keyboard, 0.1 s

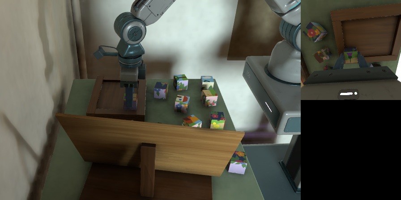R -47 555 779, -1 100 -1, 1 1 100, 39. Camera 612, 2 58 81, 100 -3 0

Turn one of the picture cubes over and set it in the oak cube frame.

> z23
